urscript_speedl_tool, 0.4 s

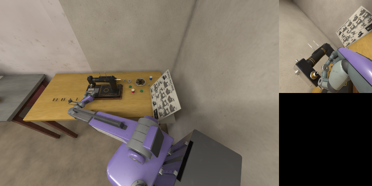R -452 723 594, -5 0 100, 98 -19 5, 3, tips 18 31 104, 18 64 104, 7 33 70, -8 29 64, -17 31 56. Base. Head -55 52. Camera 1669, 0 79 62, 100 0 0

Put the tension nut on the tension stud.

speedl(in_tool([0.003, -0.011, 0.036, 0.03, 0.02, -0.10]), a=5)
rq_move(255)
set_thumb([0.000, 0.000, 0.000])
set_index([0.000, 0.000, 0.000])
set_middle([0.000, 0.000, 0.000])
set_ring([0.000, 0.000, 0.000])
set_little([0.000, 0.000, 0.000])
set_base([0.000, 0.000, 0.000])
set_head([0.00, 0.00])
